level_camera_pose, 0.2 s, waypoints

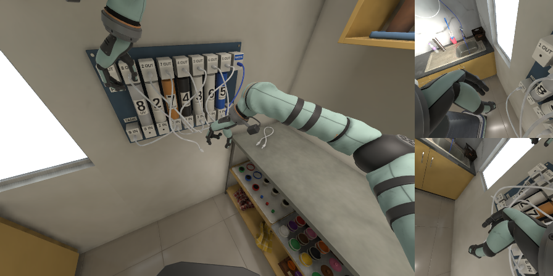R 37 326 360, -1 100 -1, -96 0 28, 31, tips 13 9 104, 13 69 105, 5 36 62. L -212 116 377, -1 88 48, 79 -29 54, 25, tips 13 -21 105, 18 -58 105, 4 -58 106. Base. Head 4 38. Camera 1503, 0 64 77, 100 0 0
R509581340499600499404500528031t500500500i500500500m500500500 L447529344499588548579471554025t500500500i500500500m500500500 B500500500 E500500

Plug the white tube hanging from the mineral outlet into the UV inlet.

R509581340499600499404499528031t500500501i501500500m500500499 L448538342512588545568459561025t500501500
